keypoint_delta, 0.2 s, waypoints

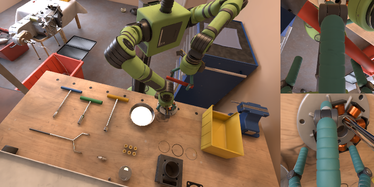R 216 723 393, 22 97 14, 82 -26 51, 88. L 261 532 444, 0 100 0, -66 0 -75, 102. Camera 760, 7 83 55, 100 -8 0

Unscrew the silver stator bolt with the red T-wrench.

R501502497523493514477507487 L501501498499501500499500500
